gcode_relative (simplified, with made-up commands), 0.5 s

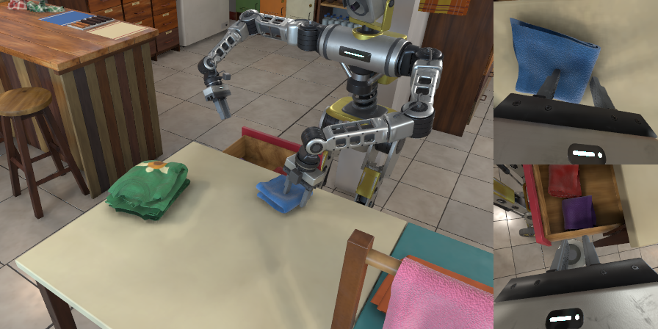R 340 -394 885, 15 58 -80, 96 12 26, 26. L 555 93 864, 5 -18 -98, 11 98 -17, 57. Base. Camera 1413 631 1659, -63 -54 -56, -65 76 1

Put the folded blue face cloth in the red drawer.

T2 G91 G1 X0.7 Y-0.7 Z-4.4
